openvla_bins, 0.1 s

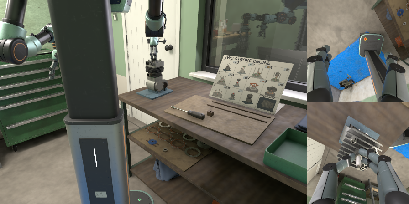R 9 -300 1419, 2 91 41, -27 40 -88, 8, tips 0 -14 145, 12 10 147, -12 12 146. L -474 -138 1106, 3 92 39, 100 -2 -3, 126, tips 0 75 145, 12 -74 147, -12 -74 147. Base. Camera 540, -2 -92 -40

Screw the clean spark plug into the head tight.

129 128 127 127 161 142 0 128 131 124 128 125 126 128 125 126 128 128 128 128 128 128 255 128 128 128 128 128 128 128 128 128 128 128 128
